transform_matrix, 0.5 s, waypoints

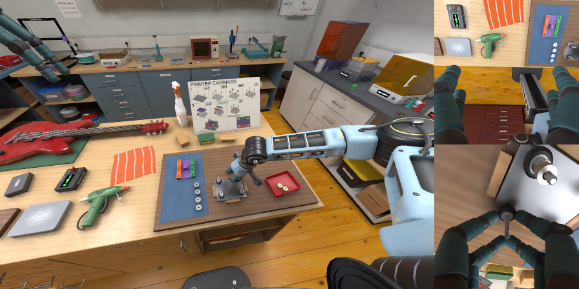R 464 -154 914, 27 12 -96, -41 91 0, 18, tips 18 -16 131, 19 18 131, -19 6 128, -19 -7 128. L 476 303 1351, 0 0 -100, 0 -100 0, 112, tips 19 66 131, 19 -66 131, -19 -66 131, -19 66 131. Base. Head -10 45. Camera 134 -14 1449, 69 -12 -71, -17 -98 0
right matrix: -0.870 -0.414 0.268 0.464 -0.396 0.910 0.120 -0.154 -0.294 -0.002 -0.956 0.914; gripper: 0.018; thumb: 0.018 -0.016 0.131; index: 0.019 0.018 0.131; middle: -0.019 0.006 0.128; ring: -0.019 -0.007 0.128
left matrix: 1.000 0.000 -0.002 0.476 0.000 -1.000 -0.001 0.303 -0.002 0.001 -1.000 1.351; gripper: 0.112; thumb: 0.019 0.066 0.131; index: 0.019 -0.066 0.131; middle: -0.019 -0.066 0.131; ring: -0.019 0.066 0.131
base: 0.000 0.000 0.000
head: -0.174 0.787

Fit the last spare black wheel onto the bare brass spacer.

right matrix: -0.870 -0.415 0.266 0.464 -0.397 0.910 0.121 -0.154 -0.292 0.000 -0.956 0.955; gripper: 0.034; thumb: 0.018 -0.025 0.132; index: 0.019 0.025 0.131; middle: -0.019 0.021 0.130; ring: -0.019 -0.021 0.130
left matrix: 1.000 0.000 -0.001 0.476 0.000 -1.000 -0.001 0.303 -0.001 0.001 -1.000 1.351
head: -0.174 0.780
